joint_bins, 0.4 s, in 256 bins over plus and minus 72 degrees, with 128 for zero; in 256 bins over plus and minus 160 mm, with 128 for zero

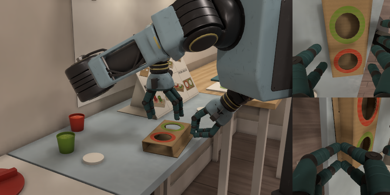R joints 44 30 -100 130 1 -76 70, 312 43 902, 53 40 -75, 60 45 66, 0, tips 18 -7 131, 19 5 131, -19 6 131, -19 -7 131. L joints 48 44 -61 120 68 -100 103, 376 137 955, -7 -6 -100, -80 -60 9, 83, tips 19 58 131, 19 -42 135, -19 -34 135, -19 58 131. Torso joints 772. Base. Camera -490 626 1307, 86 -43 -29, -45 -90 0

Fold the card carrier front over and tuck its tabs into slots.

140 153 135 144 149 136 120 79 128 112 129 128 146 130 128 146 130 128 109 129 135 129 125 132 131 126 133 227 128 128 128 128 124 128 128 118 126 128 128 128 128 128 128 128
